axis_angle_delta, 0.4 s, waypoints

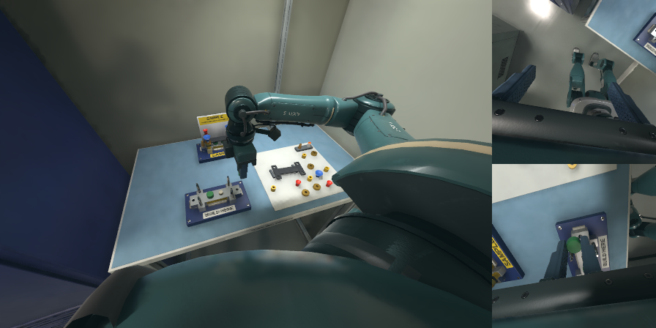R 376 -222 111, 0 0 -100, -95 30 0, 21. L 300 217 336, 0 0 -100, 0 -100 0, 110. Base. Head -34 46. Camera 96 -46 479, 58 -40 -71, -57 -82 0

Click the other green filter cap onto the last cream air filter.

right position: 1.1 6.4 0.3; rotation: 0.95 -0.31 0.03 0.2; gripper: 0.0
left position: 0.0 0.0 0.0
head: 0.1 -0.1
